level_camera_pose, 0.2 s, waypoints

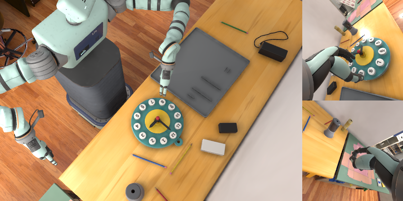R -389 930 173, -4 100 -1, 54 1 -84, 0, tips 28 65 80, 24 92 102, 4 34 54. L 64 1026 499, 1 100 -1, 8 1 100, 50, tips 12 -8 105, 20 -71 105, 6 -70 106. Base. Camera 1198, 1 92 39, 100 -1 0
R403732293496600499554501416000t500500500i500500500m500500500 L516756375501600499508501600050t500500500i500500500m500500500 B500500500

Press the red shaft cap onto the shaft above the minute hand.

Rt500501499i499499500 L517757384500600500508500600050
